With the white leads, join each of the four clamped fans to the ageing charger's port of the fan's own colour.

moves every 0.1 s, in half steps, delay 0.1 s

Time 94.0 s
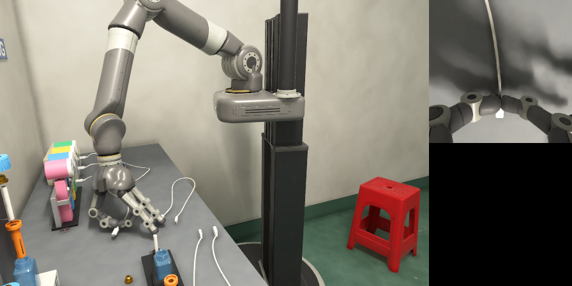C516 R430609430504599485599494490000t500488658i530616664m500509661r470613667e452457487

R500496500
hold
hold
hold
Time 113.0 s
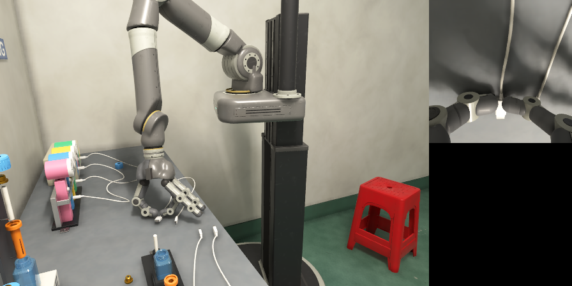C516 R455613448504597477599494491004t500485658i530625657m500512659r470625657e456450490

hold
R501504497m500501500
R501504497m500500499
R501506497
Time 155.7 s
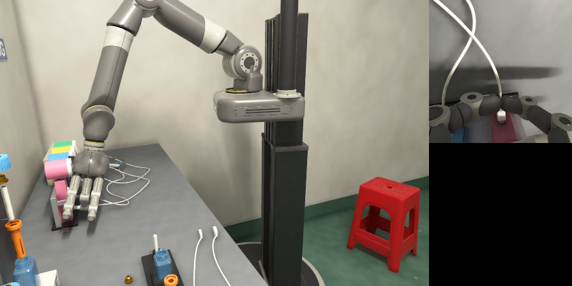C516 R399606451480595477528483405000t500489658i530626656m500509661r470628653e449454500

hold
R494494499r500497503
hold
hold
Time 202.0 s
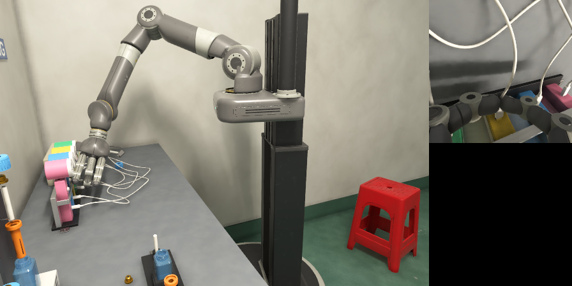C516 R387605485484586451537459416000t500487658i530626655m500509660r470626656e442467559

hold
R499502498498502501500
R499504498
R498502497
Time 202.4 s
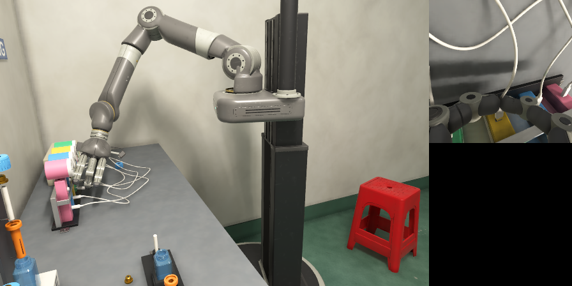C516 R387605485483585451536459416000t500487658i530626655m500509660r470626655e442467560

R498502497
R496502498
R494500499
R496496501
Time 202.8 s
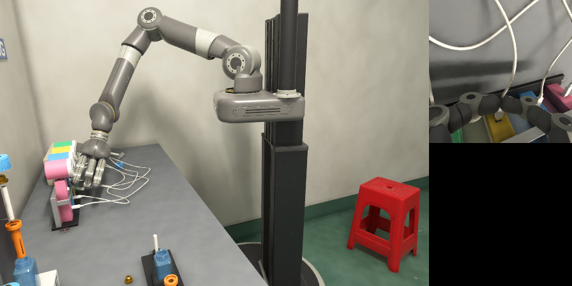C516 R386606484483585451536459416000t500487658i530626655m500509660r470626655e442468559

R496494501
R494492499
R494492499499500503500
R494494499
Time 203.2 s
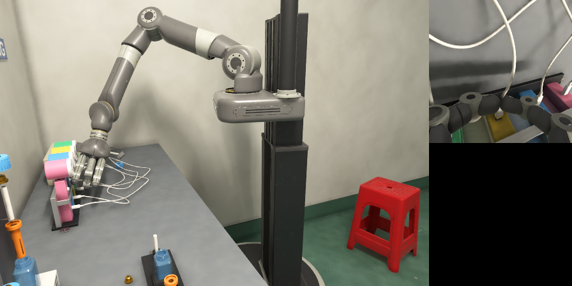C516 R386605484483585451536459416000t500487658i530626655m500509660r470626655e442467560

hold
R494496499
hold
hold
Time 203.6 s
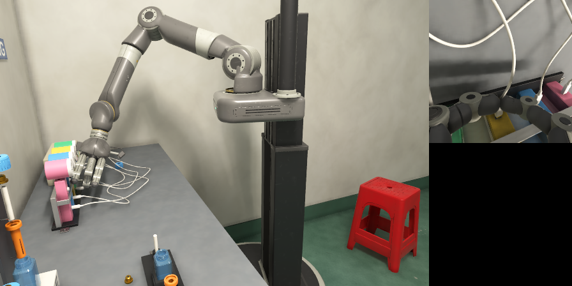C516 R386604484482585451536459416000t500487658i530626655m500509660r470626655e442467560

R493496497498500501500
R490494495496500501500
R486494493495500503500
R480494492497500507500
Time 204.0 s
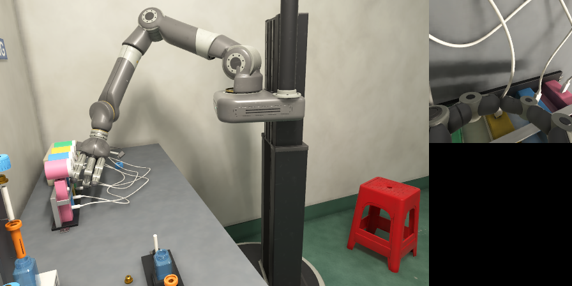C516 R386604484482584449535457417000t500487658i530626655m500509660r470626656e442468562

R476492489501500509500r500501499
R473490489504500509500
R473490489t500503499
R473490489502498506500
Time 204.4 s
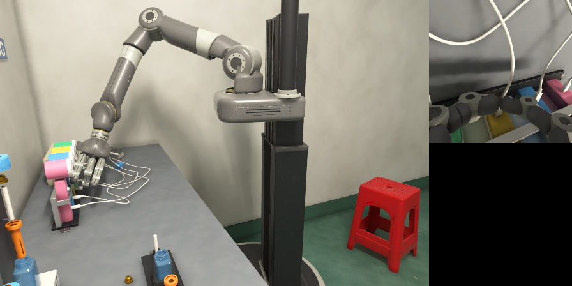C516 R385604484478584451537460416000t500487658i530626655m500508660r470625657e442468561

hold
Rr500503497
hold
hold
R478492488503500505500
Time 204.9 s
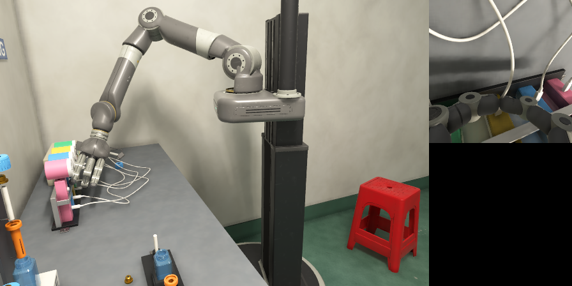C516 R385604484478584451537460416000t500487658i530626655m500508660r470624657e442467560

R476492485507500507500
R475492483
R476492482
Rr500501500
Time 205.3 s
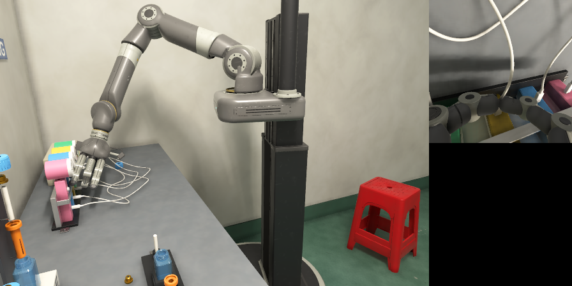C516 R385604484477585454537464415000t500486658i530626655m500508659r470626656e442465557

R475492483502498503500t500502500
hold
hold
R481494489r500501499
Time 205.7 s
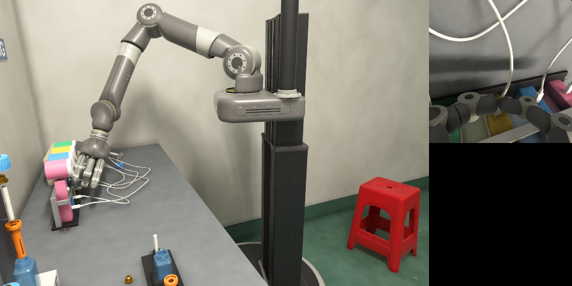C516 R385604483477586454537464414000t500485658i530626655m500507659r470626656e442465556

R487496492
R495498496
R503498501
hold
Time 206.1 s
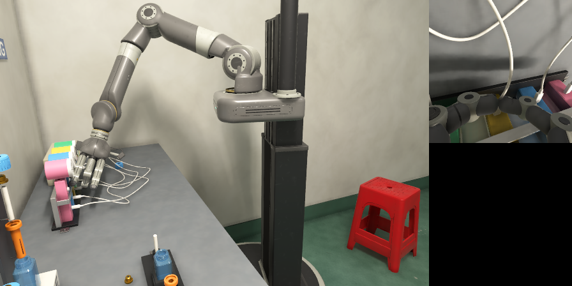C516 R385604484476586454538465414000t500485659i530626655m500507659r470626656e442464557

hold
R502500499t500499499i500499501m500506501r500499501
Rm500508501
Rm500508501
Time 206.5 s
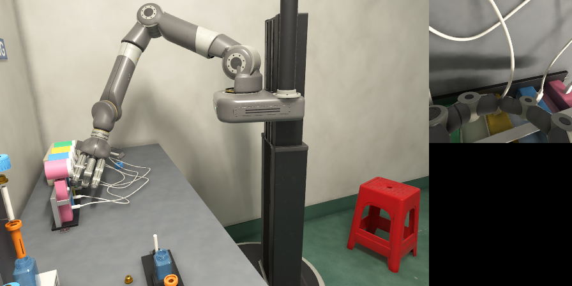C516 R385604484476585454538465415003t500485658i530625656m500511660r470625657e442464557

Rt500500499i500499501
Rm500500499
R504494499504500502500m500498500
R508486502508500505500m500498500
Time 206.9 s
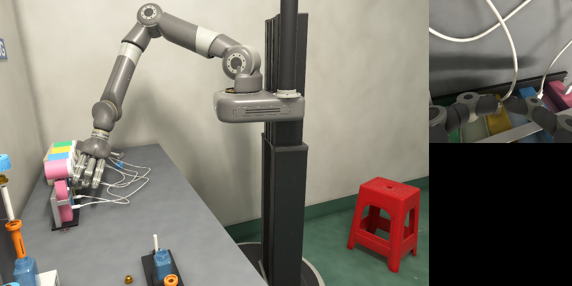C516 R385603484475586455538466414007t500484658i530625657m500514660r470625657e443463556

R522480507513500506500
R538480511519500507500
R549484516524500511500
R551488517524500511500
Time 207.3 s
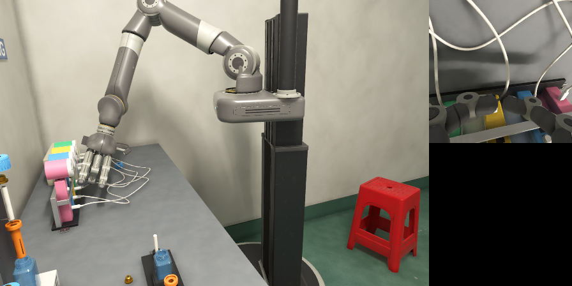C516 R393600486470589466540480411005t500484658i530625657m500513660r470625657e447451543

R534494511516500506500
R510498505
hold
hold
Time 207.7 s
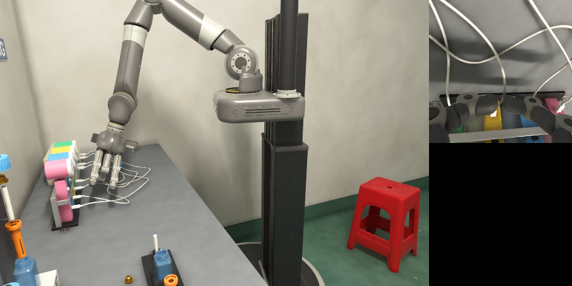C516 R397599488467590472541487410005t500484658i530625657m500513660r470625657e449446536

R520472506t500496500m500505500
R541444516t500487501m500513500
R560430523505500504500t500480502m500519500
R569430524512500507500t500484501
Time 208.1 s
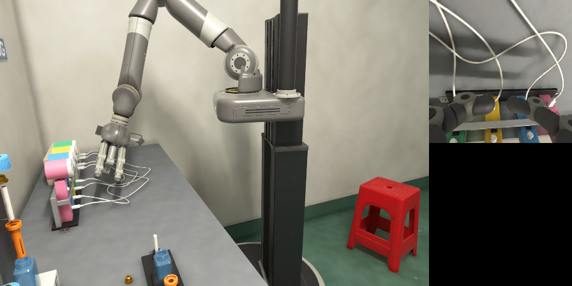C516 R405589491466590474541489409026t500475659i530625657m500524660r470625657e459436536

R564440521512502507500
R557452518509502503500
R552458521508500502500e567456482
R551458519507500503500t500499500
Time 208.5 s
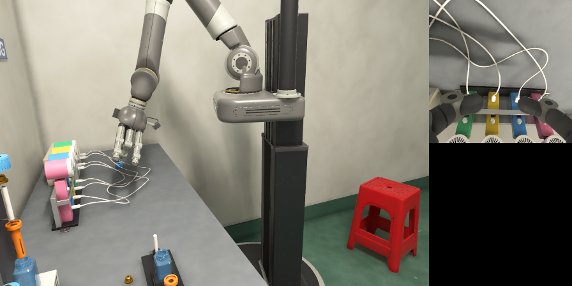C516 R418577496462591481541498409044t500465658i530625657m500533660r470625657e475423530

R553458518504500502500
R539468513
R517486508502500499500
R501498502
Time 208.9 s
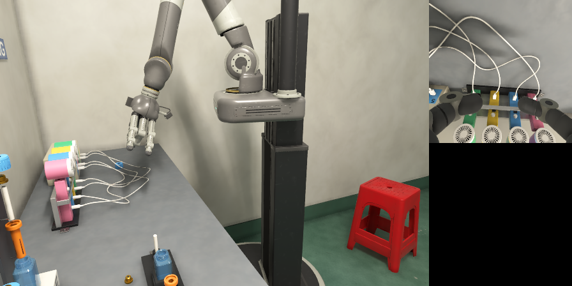C516 R426570499461590483541500409045t500465658i530625657m500533660r470625657e487417530

hold
hold
Rt500497502m500505505
Rt500493511m500514518
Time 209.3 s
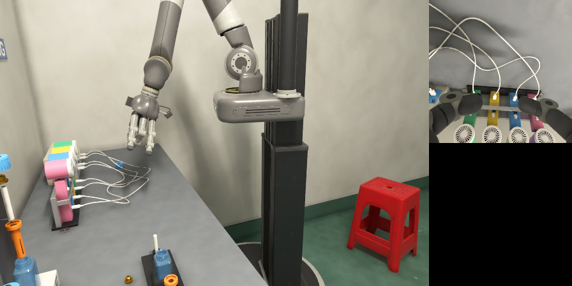C516 R426570499461591483541500409046t500464659i530625657m500534661r470625657e487417530

Rt500479517m500516515
Rt500479514m500517510
hold
hold
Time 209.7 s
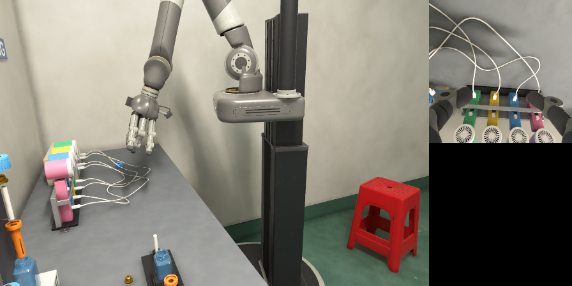C516 R426570499461591483541500409088t500443676i530625657m500554678r470625657e487417530

hold
hold
hold
hold
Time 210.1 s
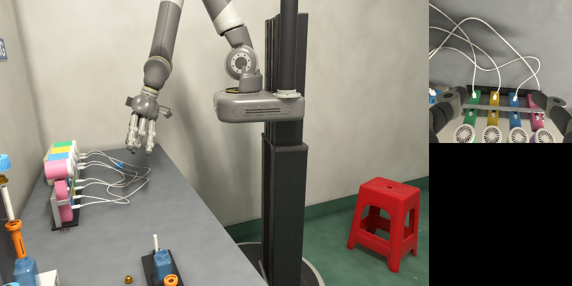C516 R426570499461591483541500409091t500441676i530625657m500556678r470625657e487417530

hold
hold
hold
hold
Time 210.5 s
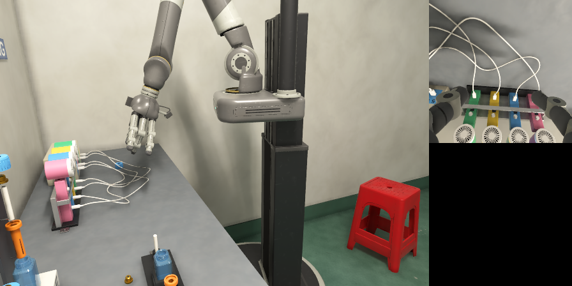C516 R426570499461591483541500409091t500441676i530625657m500556678r470625657e487417530

hold
hold
hold
hold
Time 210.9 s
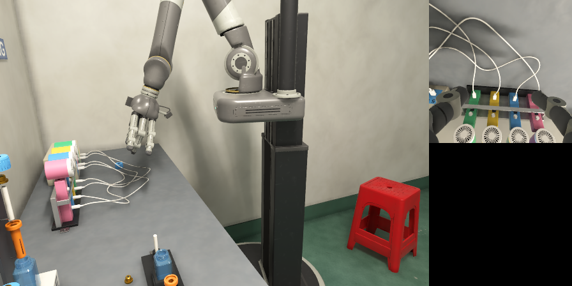C516 R426570499461591483541500409091t500441676i530625657m500556678r470625657e487417530

done
